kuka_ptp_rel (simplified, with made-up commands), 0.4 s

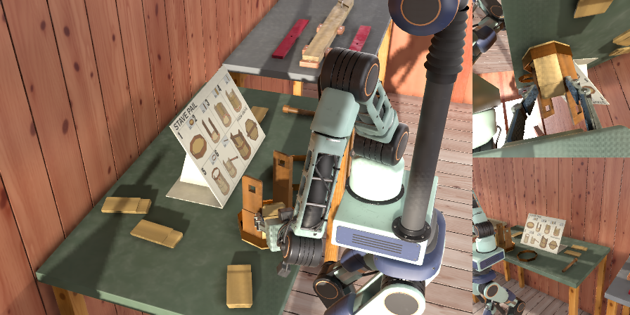R joints -77 35 1 121 -37 82 164, 237 187 938, 45 -77 -46, 86 51 0, 69. Torso joints 321. Base. Camera -91 1204 1856, 32 -76 -57, -93 -37 -3

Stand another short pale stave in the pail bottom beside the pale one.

PTP_REL {A1 3.37, A2 1.43, A3 0.60, A4 -11.14, A5 2.07, A6 2.50, A7 -9.17}
